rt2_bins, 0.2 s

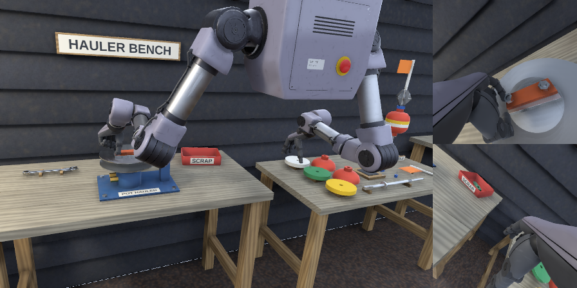R 330 -289 143, 0 0 -100, 100 0 0, 96, tips 15 -12 123, 26 105 124, 5 106 125, -16 106 122, -40 102 103. L 487 452 154, 0 1 -100, -97 -26 0, 11, tips 15 -28 108, 23 -65 110, 5 -43 74, -11 -41 65, -27 -37 59. Base. Camera -671 552 580, 86 -40 -31, -40 -92 8

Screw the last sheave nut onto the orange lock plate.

0 128 128 128 128 128 128 0 128 128 128 128 128 128 128 128 128 128 128 128 128 128 128 136 113 128 128 128 128 226 128 128 128 128 128 128 128 128 128 128 128 128 128 128 128 128 128 128
